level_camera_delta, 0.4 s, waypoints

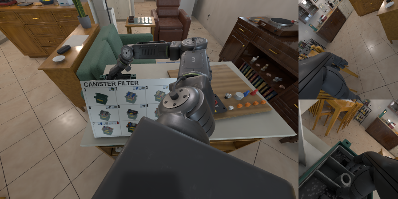R -191 454 490, 1 100 -7, -100 0 -4, 40, tips 13 14 105, 20 66 105, 6 66 105, -9 36 47, -18 35 43. L -521 159 -84, 0 100 0, 89 0 -45, 81, tips 13 10 103, 18 -89 104, 3 -90 105, -11 -90 102, -24 -88 86. Base. Head -63 52. Camera 1403, 0 78 62, 100 0 0

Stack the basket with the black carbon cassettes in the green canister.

R500493500500500500494t500499500i500501500m500501500r500500500l500500500 L500500500 B500500500 E501500
